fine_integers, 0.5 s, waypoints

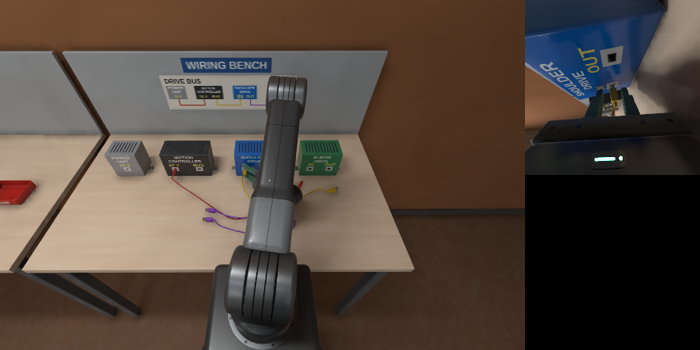R 578 59 51, 70 69 -18, -20 -6 -98, 32. Base. Head 0 48. Camera -89 0 777, 67 0 -74, 0 -100 0
57796,5942,5134,-16100,7664,-5030,3179,0,0,0,-5,8371

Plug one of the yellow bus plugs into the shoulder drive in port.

57391,5948,5502,-21039,5264,-7293,3179,3,2,0,2,8367
